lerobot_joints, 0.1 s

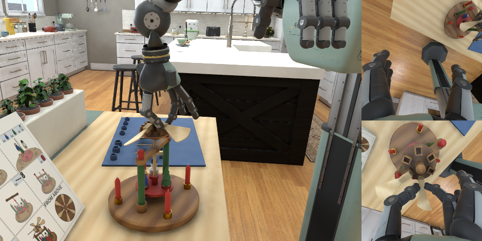R joints 109 -7 -123 72 -66 35 -35, 539 43 254, -13 -3 -99, -91 -40 13, 5, tips 0 -12 144, 23 78 145, 0 11 146, -23 81 144. L joints 161 47 -138 121 -79 42 -121, 418 301 478, 0 0 -100, 0 -100 0, 126, tips 0 76 145, 23 -74 147, 0 -74 147, -23 -74 147. Torso joints 825. Base. Camera 683 680 493, -26 -90 -34, -96 27 3
{"right_j1.pos": 109.3, "right_j2.pos": -6.7, "right_j3.pos": -122.5, "right_j4.pos": 72.2, "right_j5.pos": -65.6, "right_j6.pos": 35.1, "right_j7.pos": -34.9, "right_grip.pos": 4, "right_thumb_x.pos": 0.0, "right_thumb_y.pos": -11.6, "right_thumb_z.pos": 143.8, "right_index_x.pos": 23.0, "right_index_y.pos": 78.1, "right_index_z.pos": 144.8, "right_middle_x.pos": 0.0, "right_middle_y.pos": 10.9, "right_middle_z.pos": 146.1, "right_ring_x.pos": -23.0, "right_ring_y.pos": 81.4, "right_ring_z.pos": 144.0, "left_j1.pos": 161.1, "left_j2.pos": 46.9, "left_j3.pos": -138.1, "left_j4.pos": 121.2, "left_j5.pos": -78.7, "left_j6.pos": 41.8, "left_j7.pos": -121.4, "left_grip.pos": 100, "left_thumb_x.pos": 0.0, "left_thumb_y.pos": 75.7, "left_thumb_z.pos": 144.9, "left_index_x.pos": 23.0, "left_index_y.pos": -74.0, "left_index_z.pos": 146.6, "left_middle_x.pos": 0.0, "left_middle_y.pos": -74.0, "left_middle_z.pos": 146.5, "left_ring_x.pos": -23.0, "left_ring_y.pos": -74.0, "left_ring_z.pos": 146.5, "t1.pos": 825.1, "forward.pos": 0.0, "left.pos": 0.0, "turn_left.pos": 0.0}

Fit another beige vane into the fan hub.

{"right_j1.pos": 109.1, "right_j2.pos": -6.6, "right_j3.pos": -122.6, "right_j4.pos": 72.3, "right_j5.pos": -65.5, "right_j6.pos": 34.9, "right_j7.pos": -34.9, "right_grip.pos": 0, "right_thumb_x.pos": 0.0, "right_thumb_y.pos": 15.2, "right_thumb_z.pos": 127.9, "right_index_x.pos": 23.0, "right_index_y.pos": 78.0, "right_index_z.pos": 144.8, "right_middle_x.pos": 0.0, "right_middle_y.pos": -31.1, "right_middle_z.pos": 116.0, "right_ring_x.pos": -23.0, "right_ring_y.pos": 81.1, "right_ring_z.pos": 144.2, "left_j1.pos": 161.1, "left_j2.pos": 46.9, "left_j3.pos": -138.1, "left_j4.pos": 121.2, "left_j5.pos": -78.7, "left_j6.pos": 41.8, "left_j7.pos": -121.4, "left_grip.pos": 100, "left_thumb_x.pos": 0.0, "left_thumb_y.pos": 75.7, "left_thumb_z.pos": 144.9, "left_index_x.pos": 23.0, "left_index_y.pos": -74.0, "left_index_z.pos": 146.6, "left_middle_x.pos": 0.0, "left_middle_y.pos": -74.0, "left_middle_z.pos": 146.6, "left_ring_x.pos": -23.0, "left_ring_y.pos": -74.0, "left_ring_z.pos": 146.5, "t1.pos": 825.1, "forward.pos": 0.0, "left.pos": 0.0, "turn_left.pos": 0.0}
